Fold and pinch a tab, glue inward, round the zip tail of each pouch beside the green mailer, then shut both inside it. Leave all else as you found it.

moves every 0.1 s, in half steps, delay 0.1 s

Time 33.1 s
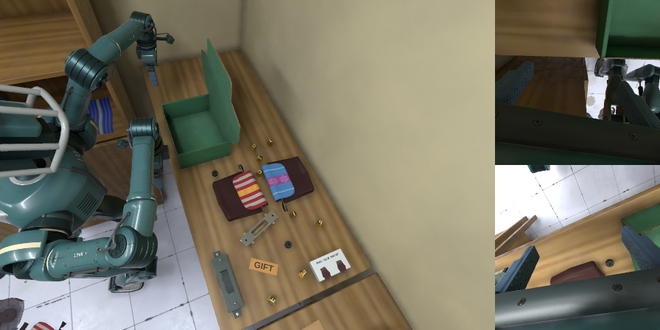C558 R439693363500600500480500598110e446651288 L417685470500600500520500402110e398623398

hold
R500496500 L500496500
R500486500e500486500 L500486500e500486500
R500472500e500470500 L500472500e500470500
R500460500e500460500 L500458500e500460500
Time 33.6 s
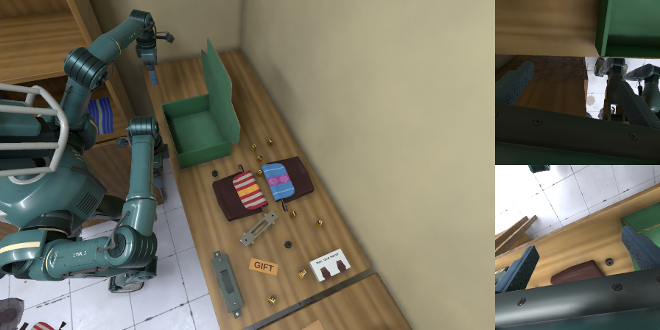C558 R439691363500600500480500598110e446650288 L417683470500600500520500402110e398622398

R500450500e497456501 L500450500e498458499
R500450500e497456501 L500450500e498458499
R500456500e500458500 L500456500e500460500
R500460500e500460500 L500460500e500458500
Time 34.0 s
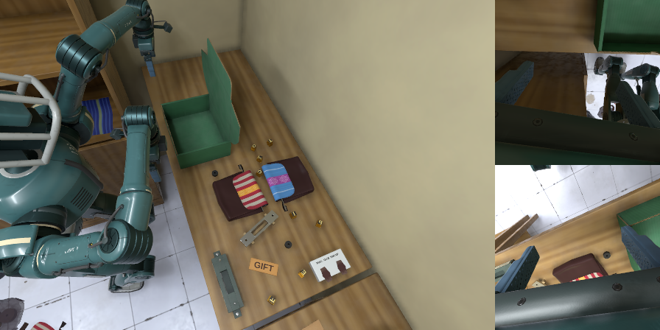C558 R439679363500600500480500598110e446638288 L417671470500600500520500402110e398611398

R500462500e500460500 L500462500e500460500
R500460500e500460500 L500460500e500460500
R500460500e500460500 L500460500e500460500
R500462500e500460500 L500462500e500460500
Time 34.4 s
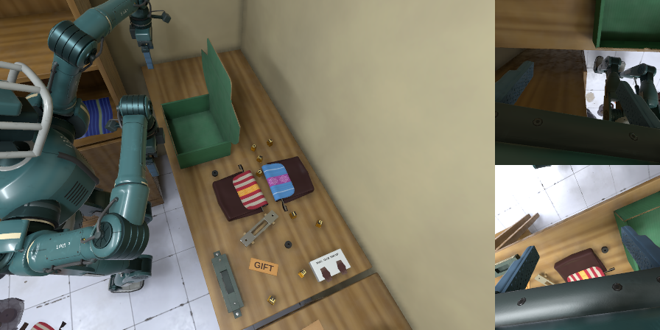C558 R439672363500600500480500598110e446632288 L417664470500600500519500402110e398604398

R500462500e500462500 L500462500e500460500
R500462500e502462501 L500462500e502460501
R500460500e500460500 L500460500e500458500
R500464500e500460500 L500466500e500460500
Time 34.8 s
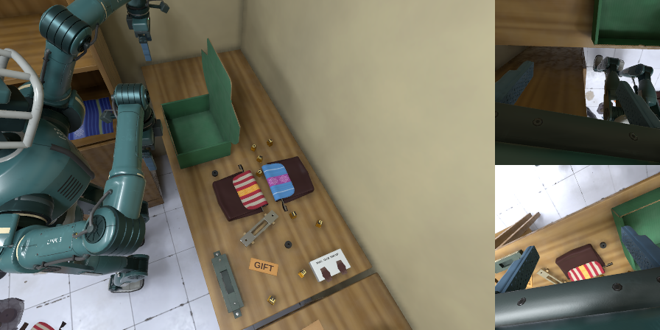C558 R439662363500600500480500598110e446621288 L417654470500600500520500402110e398593398

R500474500e503466499 L500476500e502464501
L500488500
hold
hold
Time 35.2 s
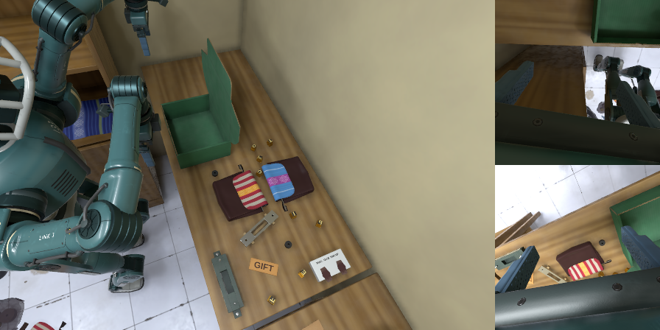C558 R439659363500600500480500598110e446616288 L417651470500600500519500402110e398588398

R500496500
hold
R503500497500500500470 L503500499500504500460
R531516476500508500500 L517500483494526500460
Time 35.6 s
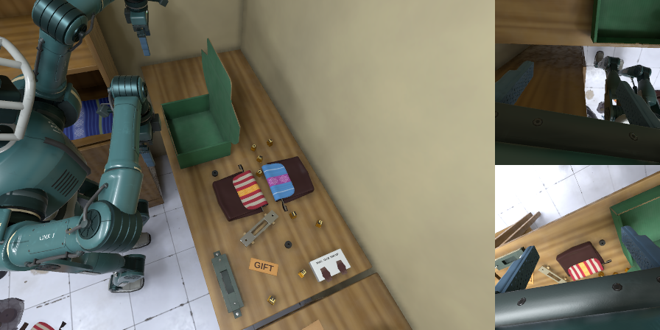C558 R439659362500600500480500598107e446617288 L417651470500600500518500402107e398589398

R563532450500516500500 L536500465487554499460
R582540436500520500500 L545500453484568498460e483488510
R583542432500522500500 L545502451482572497460e492494510
R582540436500522500500 L544502455481572493460e507504505
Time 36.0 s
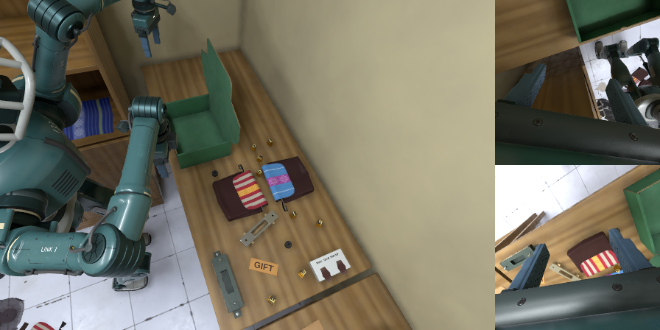C558 R455667350500600501494500600080e448623276 L425651461499599489473489404071e396587399

R582540436500522500500 L546502454482570491500e520512499
R582542436500522500500 L547502452481570488500e514508501
R583540434500520500500 L546502454482570486500e516510502
R582540436498520499500 L544500455481568484500e510508508
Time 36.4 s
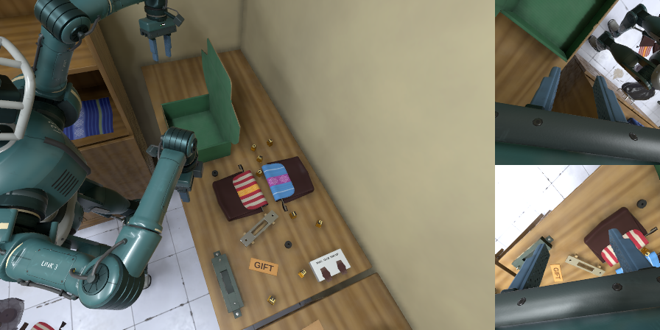C558 R473676336500600501509499600080e449630265 L435652451498597476428482433040e399589400

R584540437498522499500 L545500453481570482500e510508508
R582540436500522500500 L544500455482568480500e512510507
R582540436501522498500 L544502455481566477500e512508513
R582540436499520497500 L546502454479566477500e515512510
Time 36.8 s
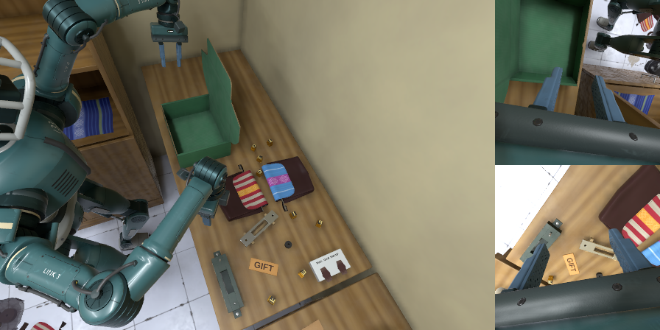C558 R491685323500600501526499597080e449636260 L445652441496593465403488480040e402591402

R582540436498520499500 L543500457480562475500e515512510
R584540437500522500500 L528500473488540482500
R579540437501520498500
R551524460499512497500 L501498498498502499500
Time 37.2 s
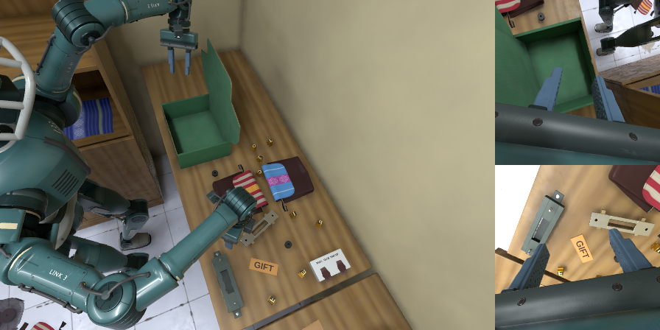C558 R507692310499600500539500592080e450639260 L451652435495590457401500511040e404593403

R519508486
L499500502500500500500
hold
hold
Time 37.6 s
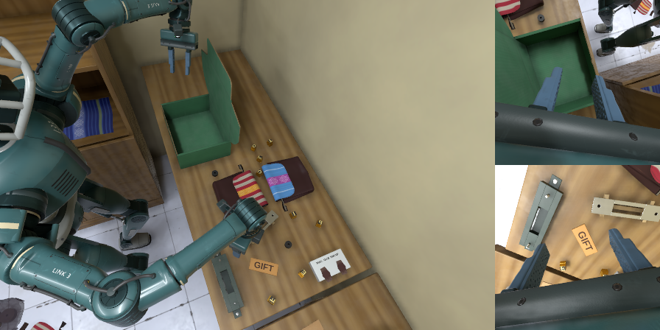C558 R511695307500600500542500591080e450642262 L451652435495590457401500511040e404593403

hold
hold
R501498503
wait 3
B500499501
B502496506
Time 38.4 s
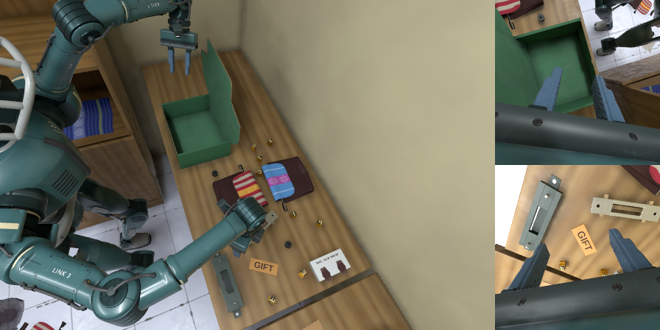C558 R511694307500600500542500591080e451641262 L451652435495590457401500511040e404593403

B505492513
B507488520
B510484527
B512479533
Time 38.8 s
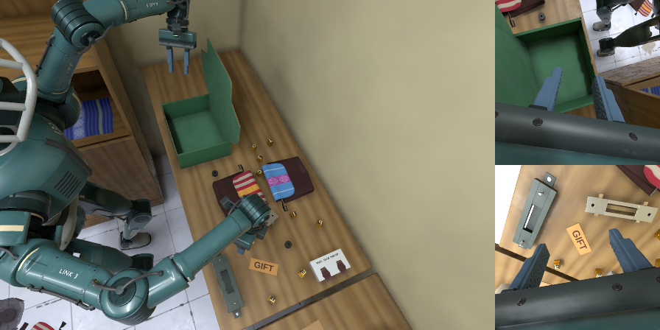C558 R514694310500600500538500592080e455641263 L450652436497590457400500507040e404593402

B514475539
B516472545
B518470550
B520468554
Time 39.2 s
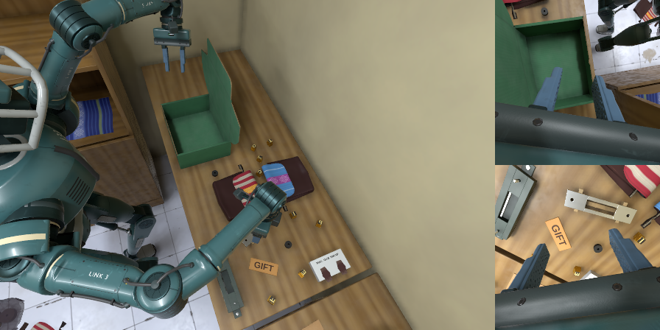C558 R525694320500600500528500596080e471641266 L446652437502590457400500496040e404593399

B521466556
B522465558
B523463561
B523464561
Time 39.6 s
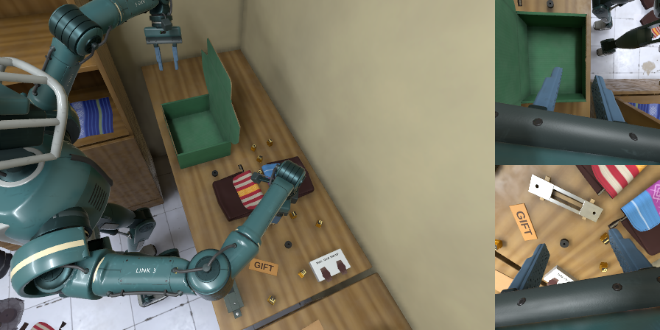C558 R539694339500600500509500600080e500641278 L440652439510590458403500477040e406593393

B523463561
B522464559
B522465558
B521467556
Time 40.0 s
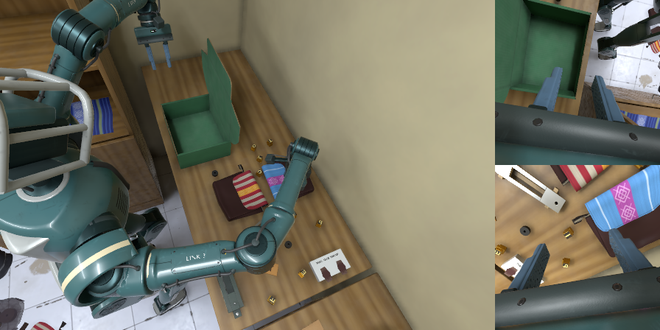C558 R550694359500600500491500600080e522641292 L434652440518590460408500460040e409593389

B519469552
B517471547
B515474542
B513478536
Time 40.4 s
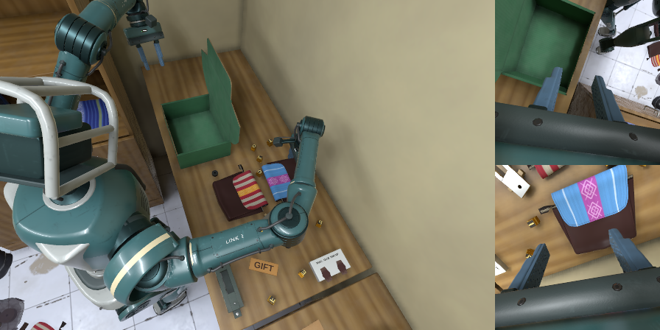C558 R555694378500600500476500597080e538641306 L429652440523590463416500446040e412593386

B511482530
B508486524
B506490517
B503494510
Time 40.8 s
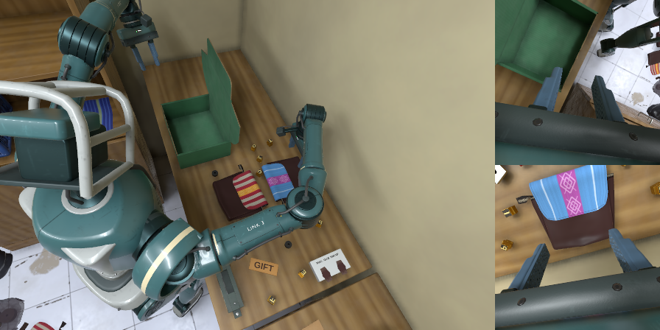C558 R557694388500600500468500595080e544641313 L426652440526590465420500440040e413593385

hold
hold
hold
hold
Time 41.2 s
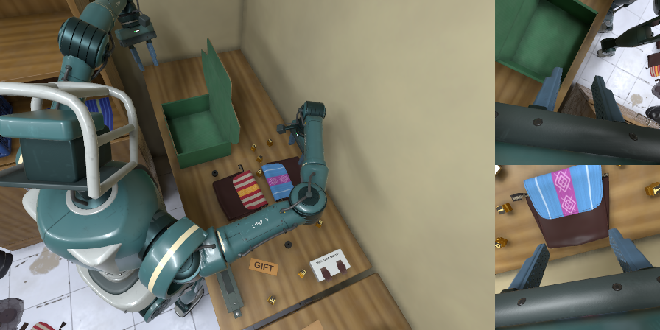C558 R557694390500600500467500594080e545641315 L425652440527590466421500439040e413593384

hold
R500540500
R500582500
R503600499500502500500
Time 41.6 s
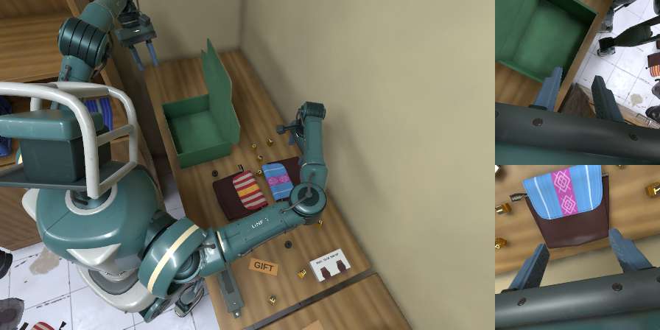C558 R557700390500600500467500594080e546645315 L425652440527590466421500439040e413593384

R503596499
R501596498500502500500
R500594500
R500580500
